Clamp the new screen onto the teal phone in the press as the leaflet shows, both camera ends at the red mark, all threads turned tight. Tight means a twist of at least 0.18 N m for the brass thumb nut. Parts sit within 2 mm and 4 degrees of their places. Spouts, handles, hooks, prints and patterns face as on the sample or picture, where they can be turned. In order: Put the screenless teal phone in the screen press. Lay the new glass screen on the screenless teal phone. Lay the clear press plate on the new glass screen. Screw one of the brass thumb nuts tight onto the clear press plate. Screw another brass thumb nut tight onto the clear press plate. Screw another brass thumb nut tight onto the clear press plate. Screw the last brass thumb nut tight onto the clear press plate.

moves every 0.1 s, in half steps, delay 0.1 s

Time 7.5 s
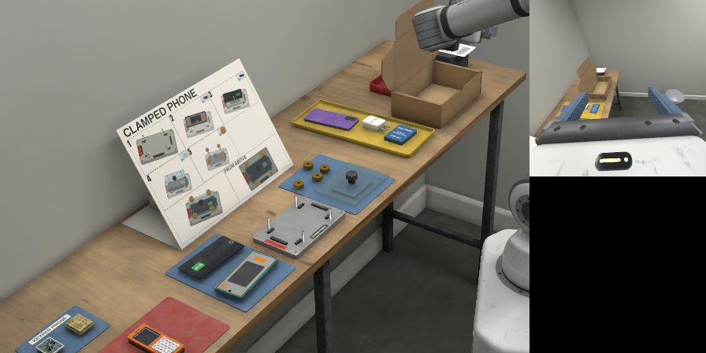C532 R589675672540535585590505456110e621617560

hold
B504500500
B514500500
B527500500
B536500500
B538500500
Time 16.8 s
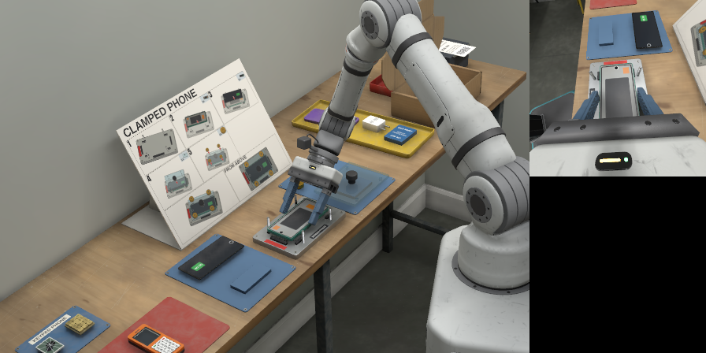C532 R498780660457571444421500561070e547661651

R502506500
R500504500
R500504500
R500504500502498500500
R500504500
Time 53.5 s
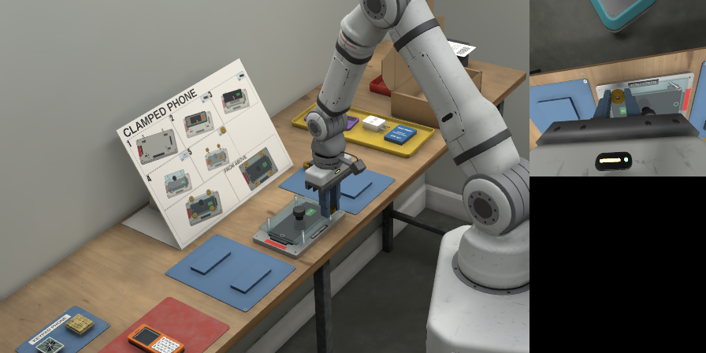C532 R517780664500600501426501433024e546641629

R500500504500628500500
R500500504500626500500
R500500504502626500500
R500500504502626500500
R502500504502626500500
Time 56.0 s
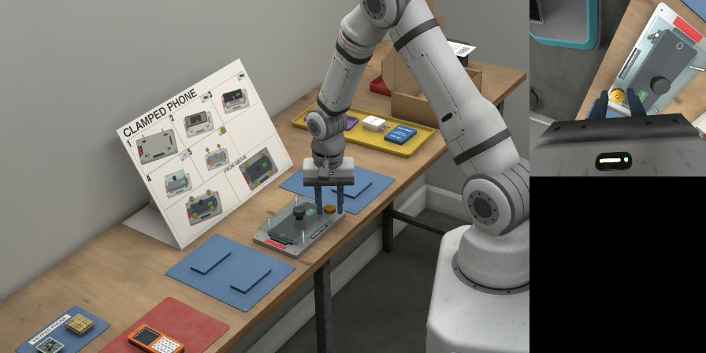C532 R517780665500600501400500495034e546641629

R500500500500374500500
R500500500502374500500
R502500500502374500500
R500498500500374498500
R500500500500374498500
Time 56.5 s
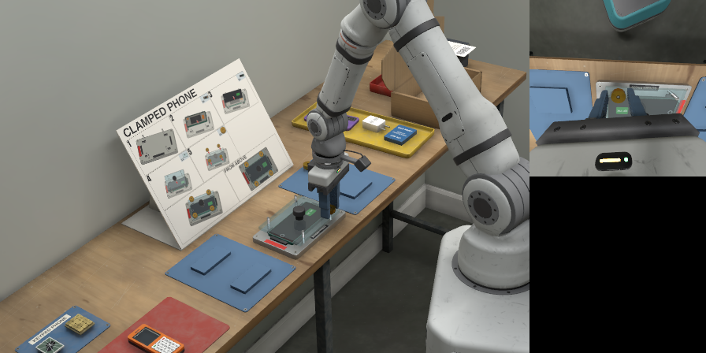C532 R517780665499600501450501414034e546641629

R500500500500372500500
R500500498500372500500
R500498500500374500500
R500500500500374500500
R500500500500374500500
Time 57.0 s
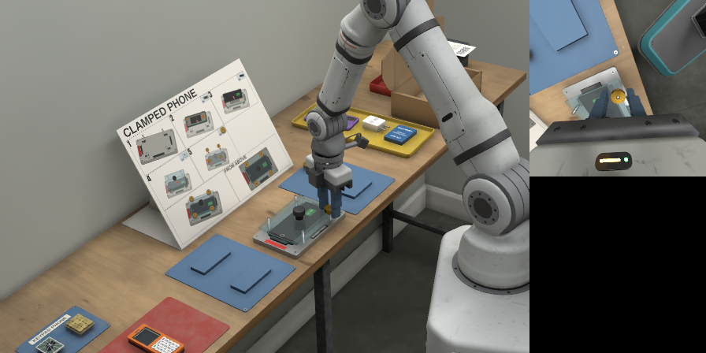C532 R517780665500600501564501423034e546641629

R500500500500374500500
R500500500500374500500
R500500500500376500482
R502500500500396500500
R500498500500420500500
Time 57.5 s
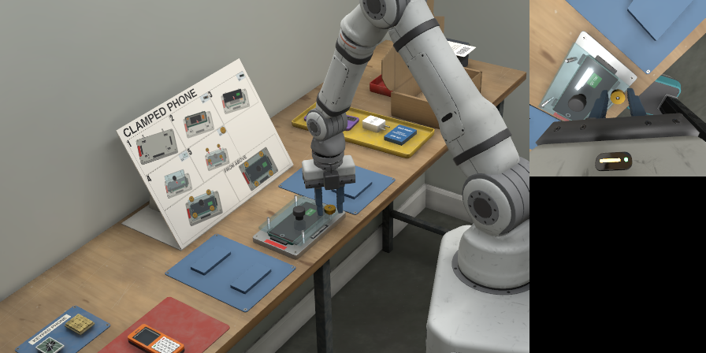C532 R517780665500600501599500512034e546641629

R500498500500456500500
R500500500500482500500
hold
hold
hold
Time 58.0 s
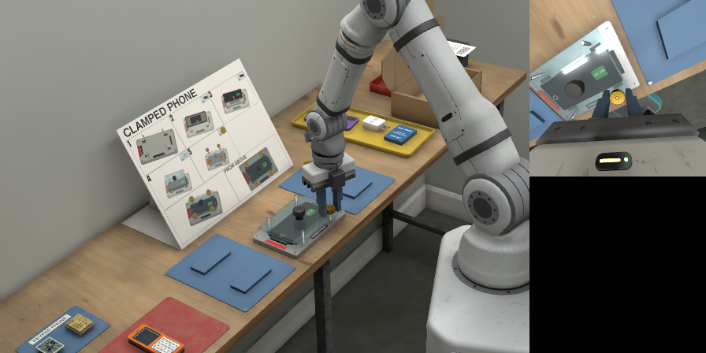C532 R517780665500600501588500548025e546641629

hold
R502498500500528500500
R502498500500560500500
R502500500500592500500
R500500500500612500500
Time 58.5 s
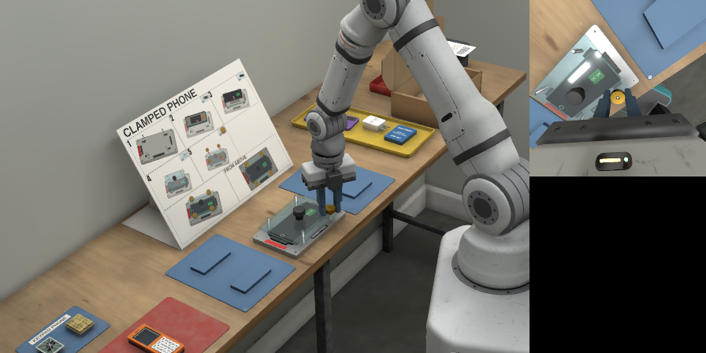C532 R517780665500600501595500530025e546641629

R500500500500624500500
R500500500500626500500
R500500500500626500500
R500500500500626500500
R500500500500626500500
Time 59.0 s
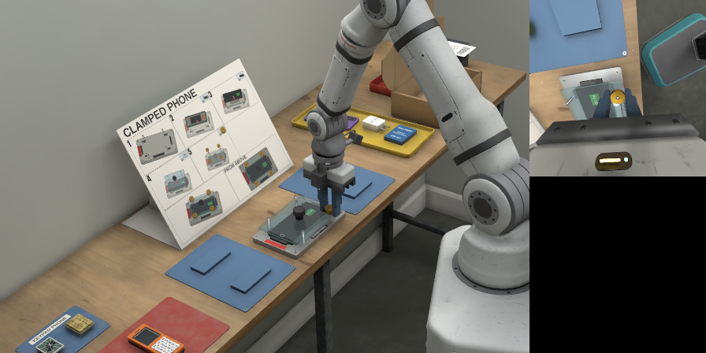C532 R517780665500600501574501433025e546641629

R500500502500626500500
R498500502500628500500
R498500502500628500500
R498500502500626500500
R498500502500626500500
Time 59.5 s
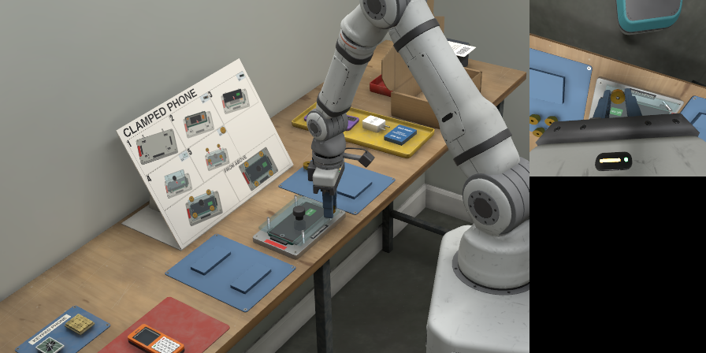C532 R517780664500600501462501408025e546641629

R500500502500626500500
R500500504502626500500
R500500504502628500500
R500500504500628500500
R500500504500626500500
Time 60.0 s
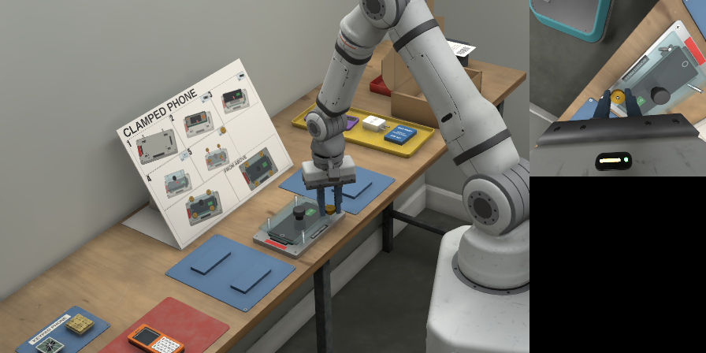C532 R517780664500600501400500494025e546641629

R500500502500626500490
R500500500502626500500
R500500500502626500500
R500500500500626500500
R498500500500628500500
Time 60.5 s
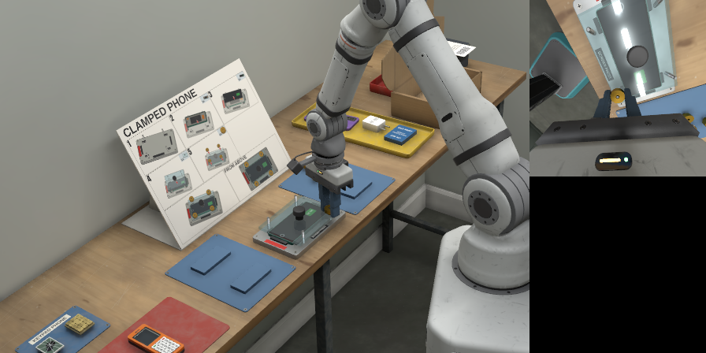C532 R517780665500600501440500580023e546641629

R498500502500628500500
R498500502502624500500
R498500502502604500500
R498500502500576500511
R498498502500522500500
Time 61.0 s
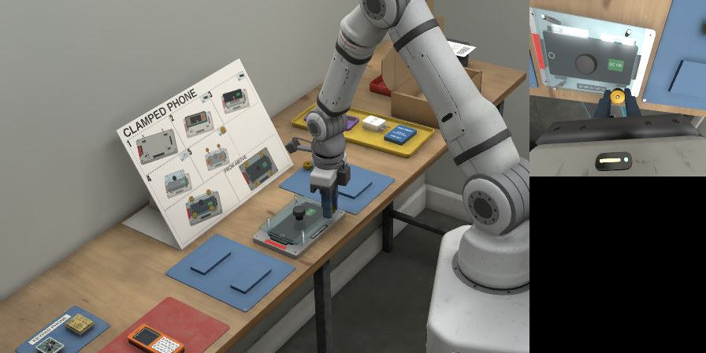C532 R517780664500600500541499591023e546641629

R500500502502470500500
R502500500502428500500
R502500500500406500500
R500500500500394500500
R500500500500392500500
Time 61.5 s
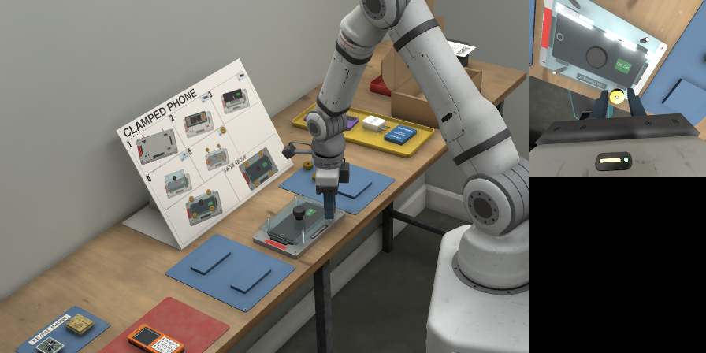C532 R517780665500600501505499600034e546641629

R500500498500394500500
R500498500500394500500
R500498500500394500500
R500500500500396500482
R500500500500412500500
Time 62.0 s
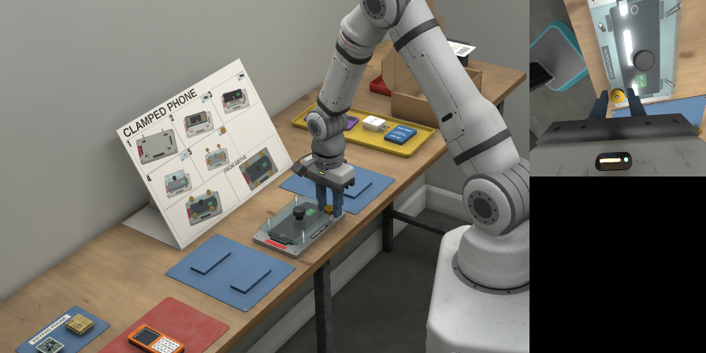C532 R517780665500600501428499570034e546641629

R500500500500436500500
R500500500500488500500
R500500500500538500500
R500500500500582500500
R500500500500606500500
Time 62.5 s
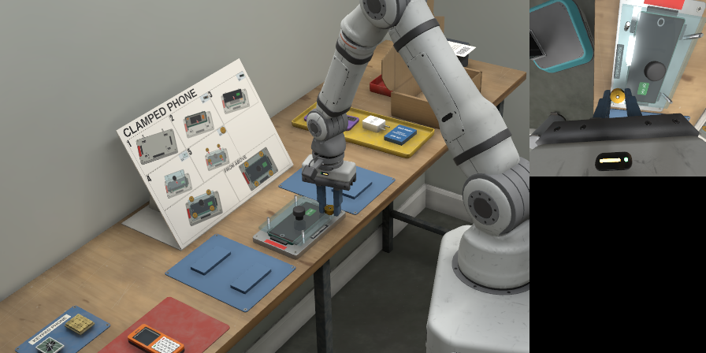C532 R517780665500600501413499549025e546641629

R500500500500618500500
R500500500500620500500
R500500502500620500500
R500500502500618500500
R498500502500600500500
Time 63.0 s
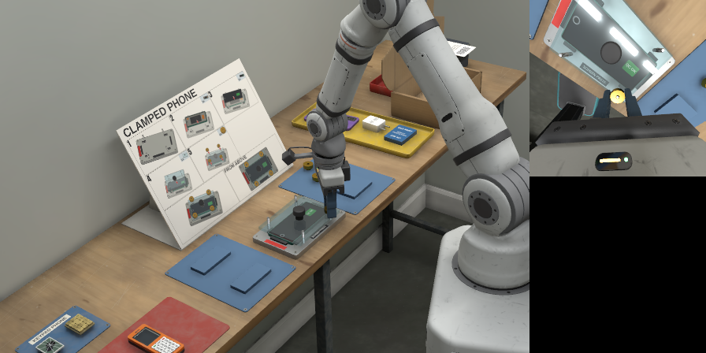C532 R517780665500600501487499599024e546641629

R498500502500576500500
R498500502500542502500
R500500502500516502500
hold
hold
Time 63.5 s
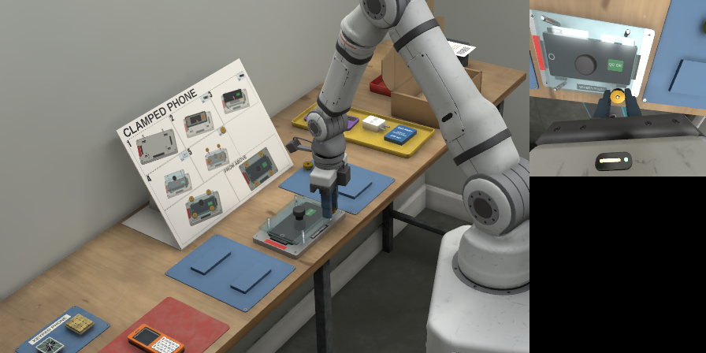C532 R517780664500600501542500591024e546641629

R500498502500500500514
hold
hold
R500496502500498500500
R500486504
R499474510500496500500
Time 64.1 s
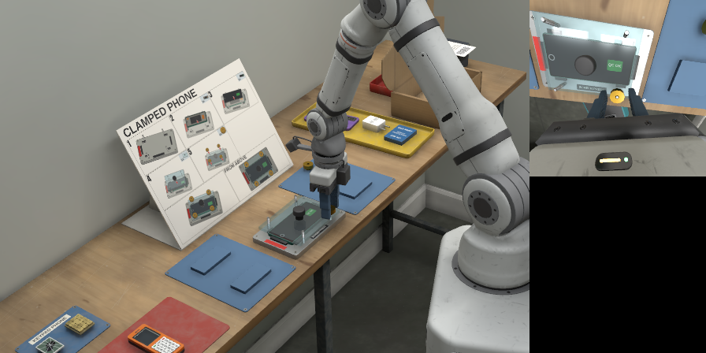C532 R517779665500600501542500591038e546641629

R496458526500478500500
R494450542500454500500
R492458560500428500500
R492476568500410500500
R492492570500402500500
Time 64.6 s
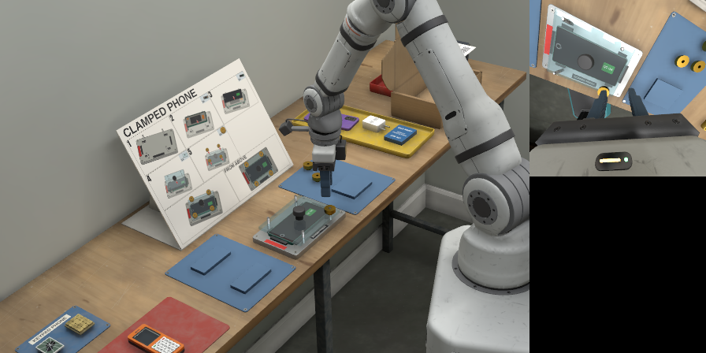C532 R516769675500600501506499600038e550638628

R492498568500400502500
R492500564500400502500
R492500562500400500500
R490500561500398500500
R492500562500398500500
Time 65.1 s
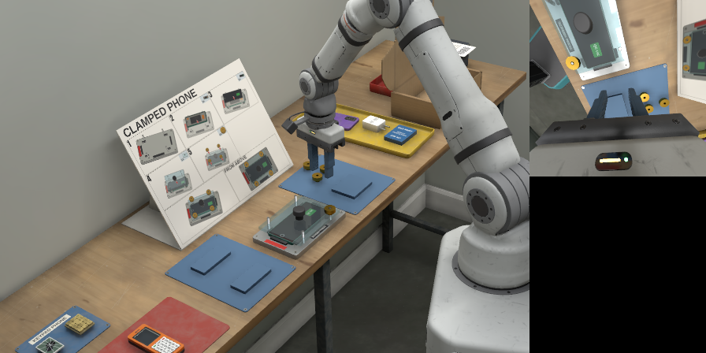C532 R514769690499600500433500575038e550644636

R492504566500400500500
R492510566502402500500
R492524562502410500500
R493536552500424502500
R495538534500450500500
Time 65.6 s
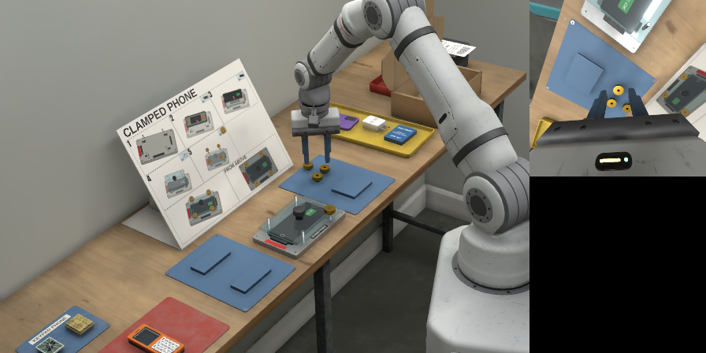C532 R512772707500600500400500491038e548654645

R498532518502472500500
R499518506502488500500
hold
hold
hold
hold
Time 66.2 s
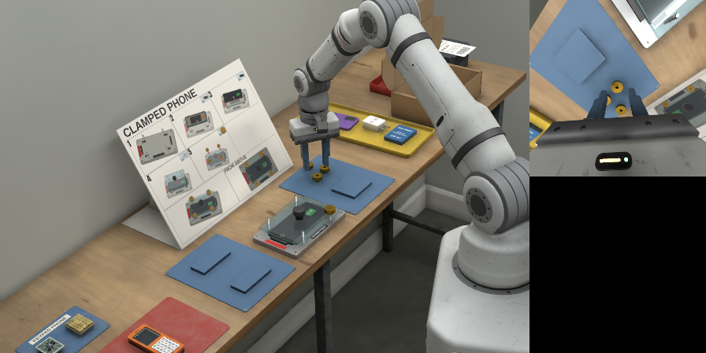C532 R511778711500600500404500473038e547660650

R502508498500498500500
R502518498500494500500
R504532498500492500500
R502540498500492500500
R502536498
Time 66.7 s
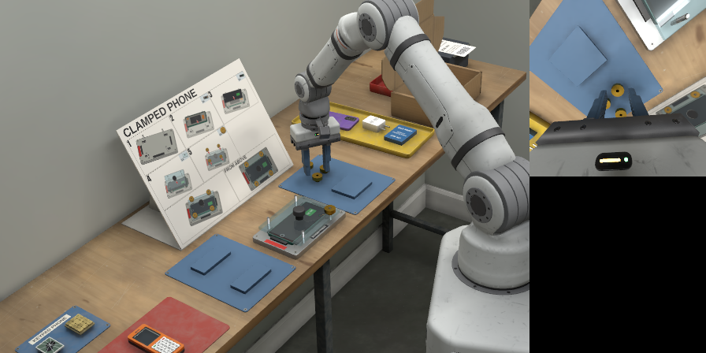C532 R512782711500600500405500469038e546662651

R500522500500500500479
R500510500500506500500
R500504500500510500500
R500500500500508500500
hold
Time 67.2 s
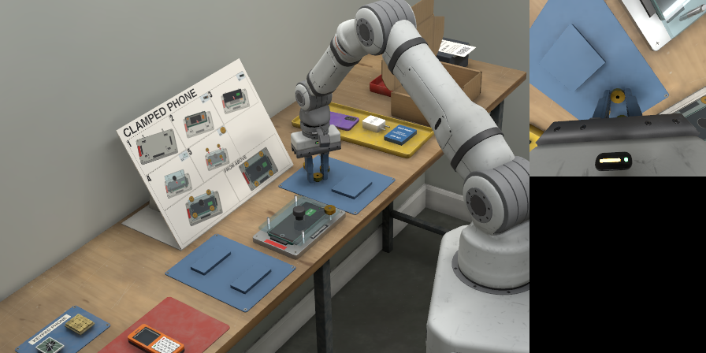C532 R512786711500600500404500472025e545665652

hold
R498488498
R498474496500494502490
R495454491500470502500
R493442487500446500500
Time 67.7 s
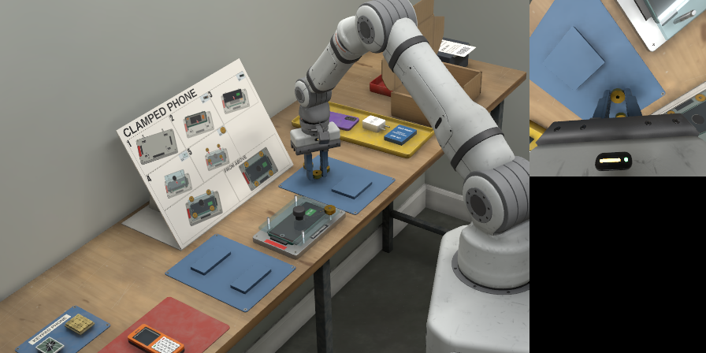C532 R512783710500600500405500469025e546663651

R488436479500426500500
R483442470500412500500
R477456462500406500500
R476470456500404500500
R474484451498404500500
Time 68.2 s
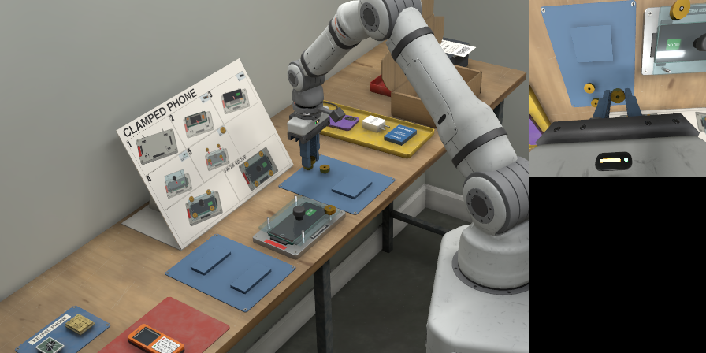C532 R507770703500600500448500415025e546654644

R474492451498406500500
R474498453500406502500
R474500455500404502500
R474498455500404502500
R474498455500404500500
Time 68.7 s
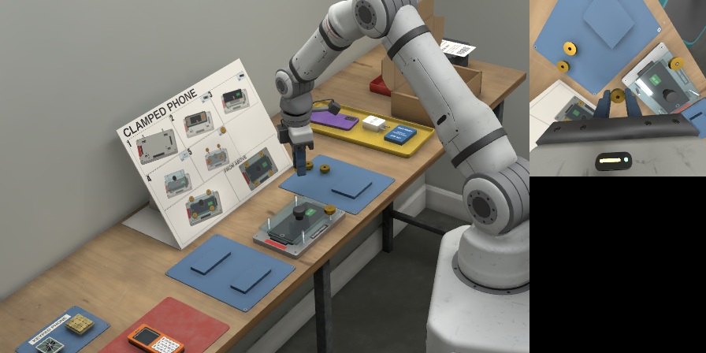C532 R501768691500600500530500404025e543649637

R474500453500406500500
R476500454500406500500
R474498453500404502500
R474498453500404502500
R472500451500404500500
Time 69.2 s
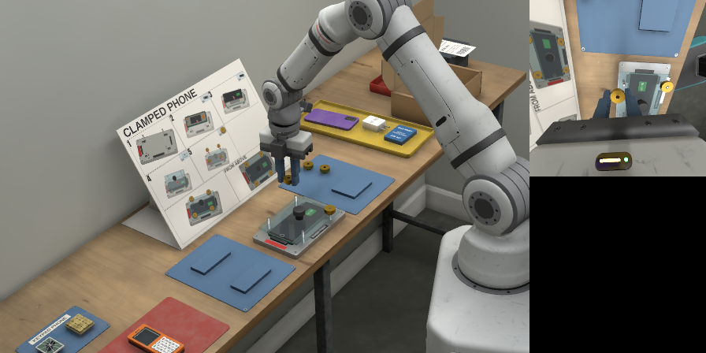C532 R494768679500600500591500459025e540647631

R473500449500404500500
R469502445500406500500
R467504441500408502500
R467512441500416502500
R473518447500432502500
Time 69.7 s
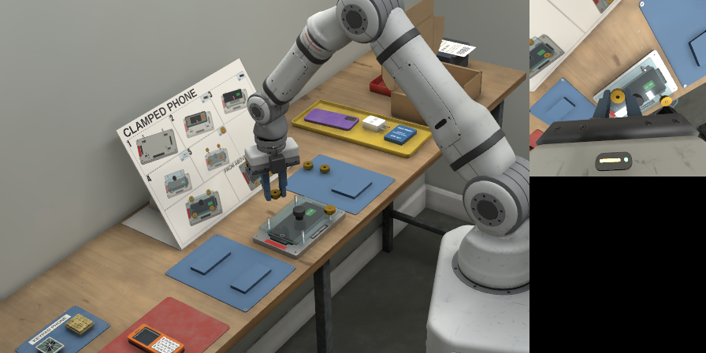C532 R486769666500600501592499539025e536645624

R479524464500458500500
R488524479500482500500
R495514491
hold
hold
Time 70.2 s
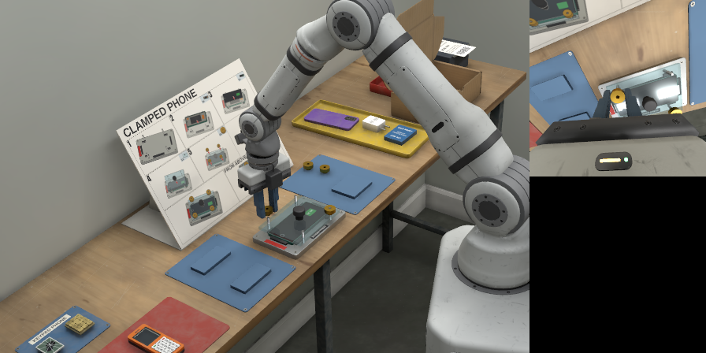C532 R482774659500600501579499562025e531647621

hold
hold
R500500500
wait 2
R500502500
R502504500500498500500
R502506500
R500508500
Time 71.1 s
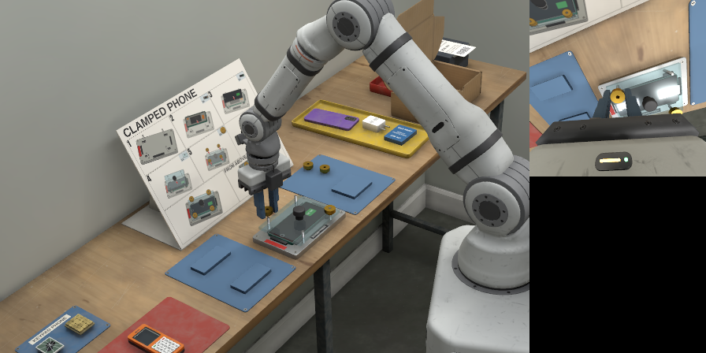C532 R482774659500600501579500562025e531647621

R500508500
R500508500
R500510500
R500510500
R500510500
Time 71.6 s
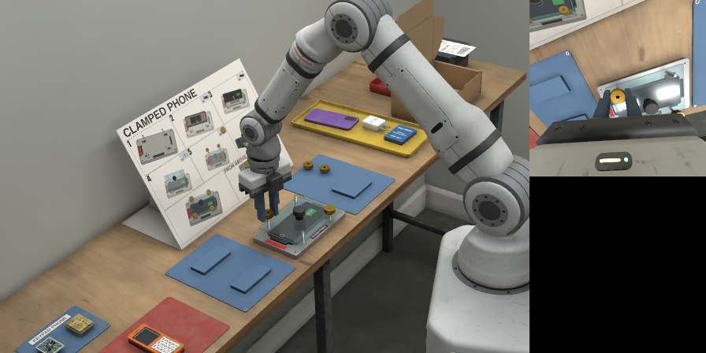C532 R482777659500600501578500562025e530648622

R502510500
R502510500
R500506500
R500504500
hold
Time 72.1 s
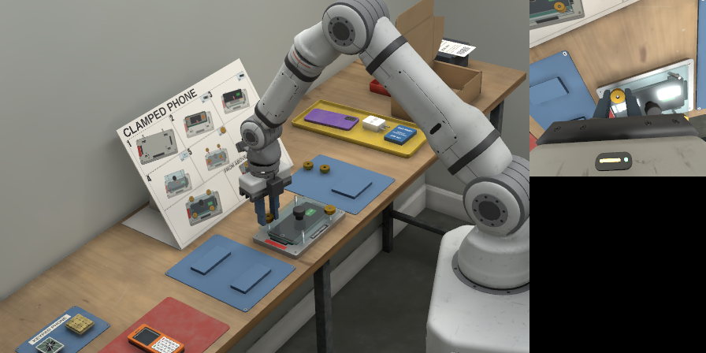C532 R482779659499600501578500562025e529649623

hold
R500504500500528500500
R500504500500558500500
R500504500500590500500
R500504500500612500500
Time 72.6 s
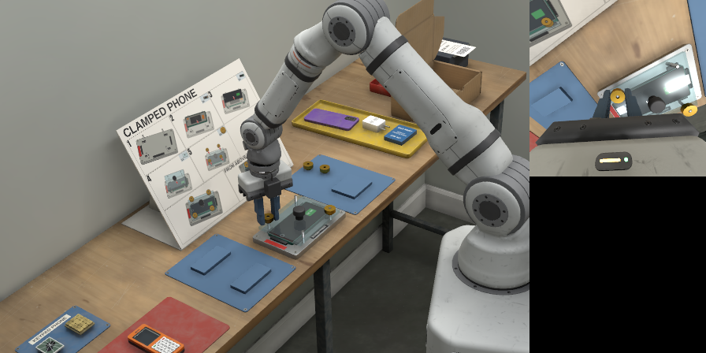C532 R482779659499600501592500540025e529649623

R500504500500624500500
R502504500500626500500
R502504500500626500500
R502504500500628500500
R502504500500628502500
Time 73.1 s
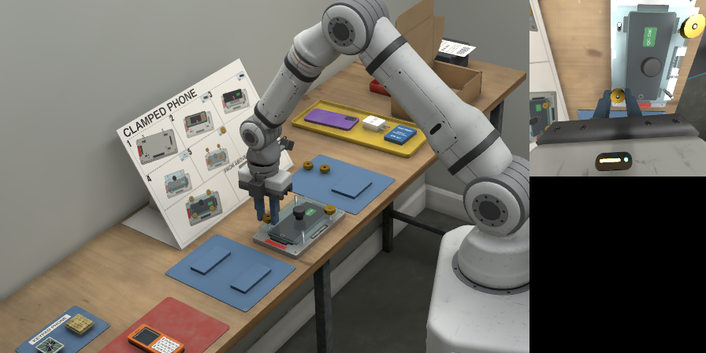C532 R482779659500600501579501439025e529649623

R502504500500626502500
R502504500500626502500
R502504500500628500500
R502504500498628500500
R502504500498626500500
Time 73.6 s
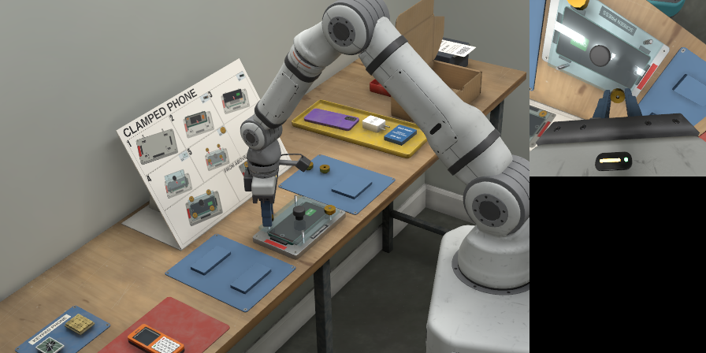C532 R482779659499600501480501402025e529649623

R502504500500626500500
R502504500500628500500
R502504500500628500500
R502504500500626502500
R500504500500626502500
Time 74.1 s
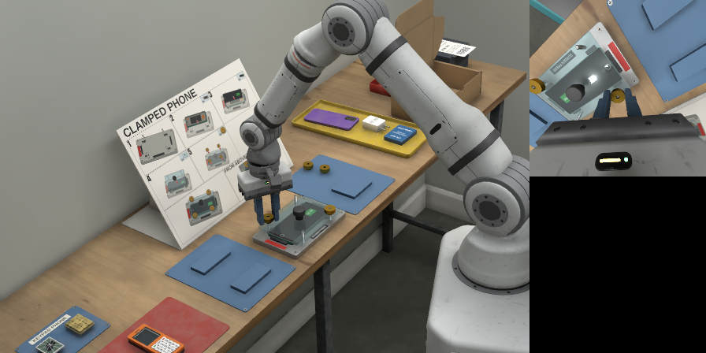C532 R482779659500600501404500473025e529650623

R500504500500628502500
R500504500500628500500
R500504500500626502500
R500504500500626502500
R500504500500628502500
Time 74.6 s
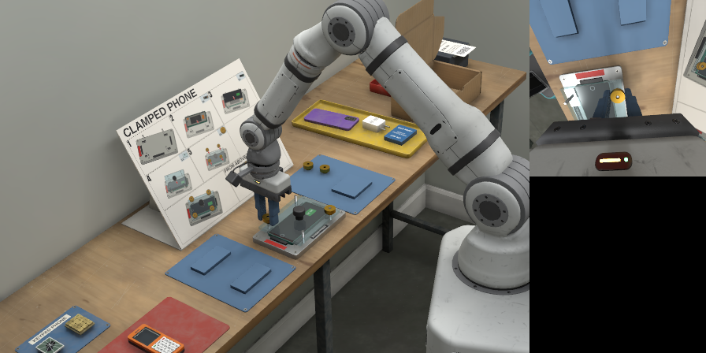C532 R482779659500600502433499574025e529650623

R500504500500628500500
R500504500500624500500
R500504500500604502500
R500504500500576502510
R500502502500518500509
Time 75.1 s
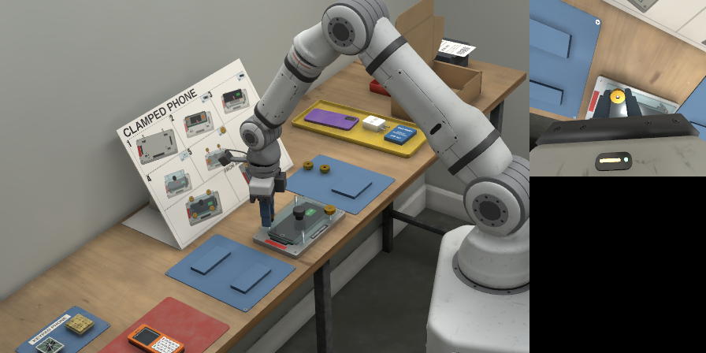C532 R482779659500600501520499598025e529650623

R500500502500462500500
R500500502500416500500
R502498500500390500500
R500500498500376500500
R500500500500372500500
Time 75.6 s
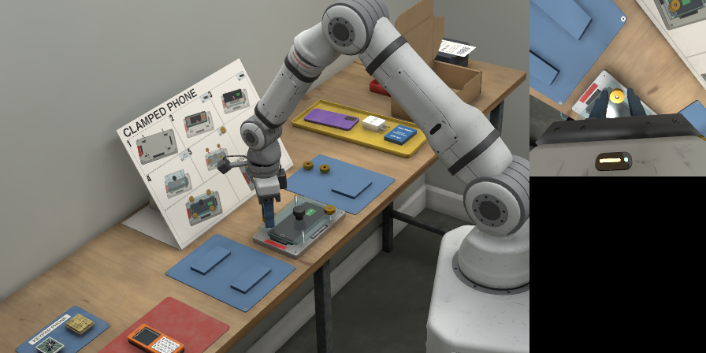C532 R482779659500600501484499599034e529650623

R500500500500372500500
R500498500500374500500
R500498500500374500500
R500500500500374500500
R500500500502374498500
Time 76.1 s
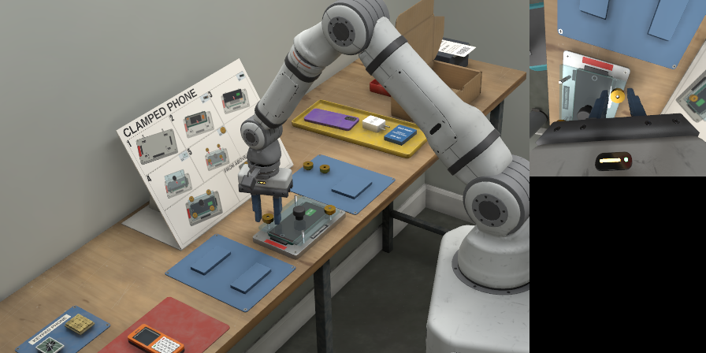C532 R482779659499600501404499529034e529650623

R500500500502374498500
R500500498500374500500
R500500500498374500500
R500500500500374500500
R500500500500372500500
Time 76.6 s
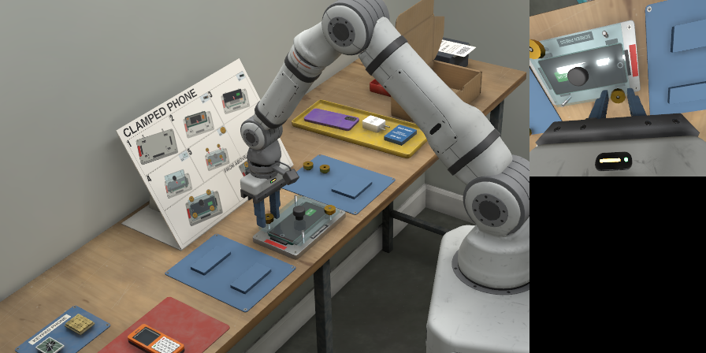C532 R482779659499600501440500420034e529650623

R502500500500372500500
R502498500500374500500
R500500500502374500500
R500500500502374500500
R500500500502374498500
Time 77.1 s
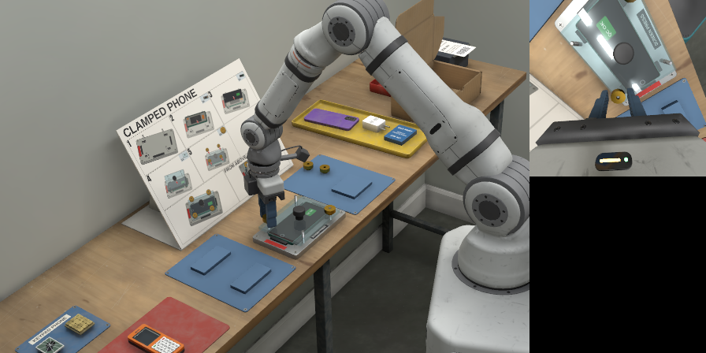C532 R482779659499600501535501406034e529650623

R500498500500374498500
R500498498500372500500
R500500500500374500500
R502500500500374500500
R500500500500378500482
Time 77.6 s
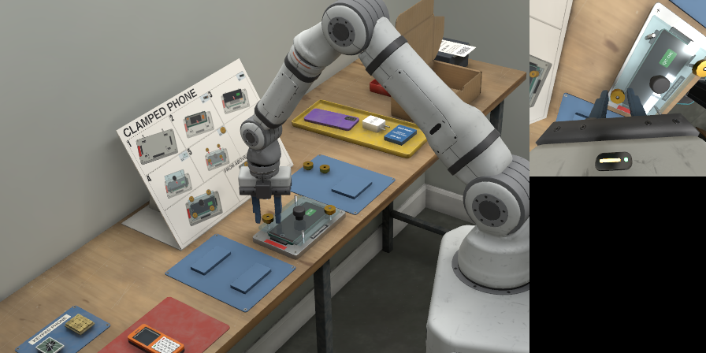C532 R482779659500600501600500501034e529650623

R500500500500396500500
R500500500500420500500
R500500500500454500500
hold
hold
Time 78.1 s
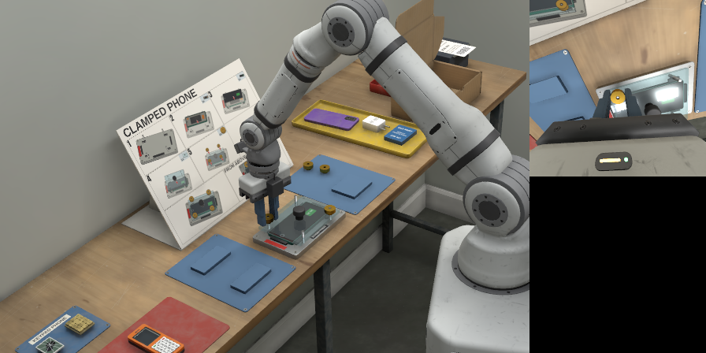C532 R482779659500600501576500565025e529650623

hold
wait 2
R502500500500526500500
R502500500500558500500
R502500500500592500500
R502500500500612500500
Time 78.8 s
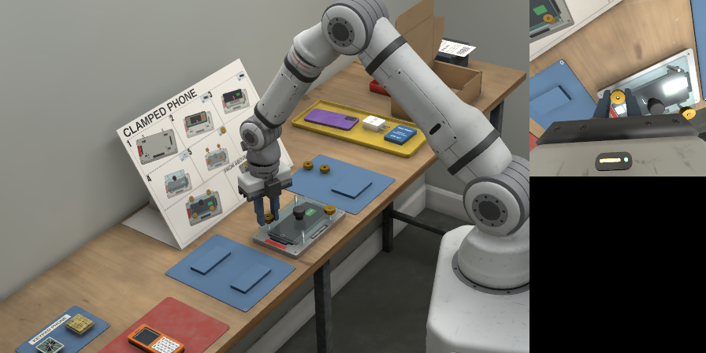C532 R482779659500600501586500550025e529650623

R502500500500624500500
R500500500500626500500
R500500500500626500500
R500500500500626500500
R500500500500628502500
